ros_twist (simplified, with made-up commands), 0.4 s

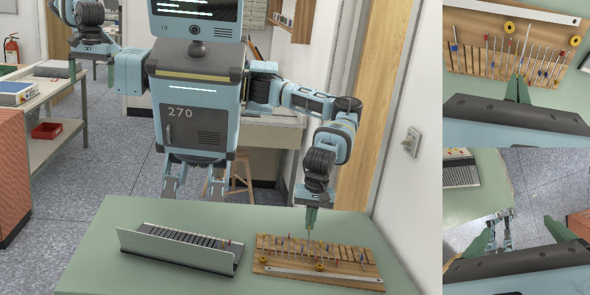R 365 -293 1170, 0 0 -100, 0 -100 0, 110. L 519 429 841, 1 1 -100, -6 -100 -1, 2. Base. Camera 1640 227 1477, -93 -7 -35, -10 99 8

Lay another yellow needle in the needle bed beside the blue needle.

right_twist: {linear: {x: 0.000, y: 0.000, z: 0.000}, angular: {x: 0.00, y: 0.00, z: 0.00}}
right_gripper: {position: 0.110}
left_twist: {linear: {x: 0.045, y: -0.252, z: -0.001}, angular: {x: -0.01, y: 0.01, z: -0.08}}
left_gripper: {position: 0.000}
cmd_vel: {linear: {x: 0.000, y: 0.000}, angular: {z: 0.000}}
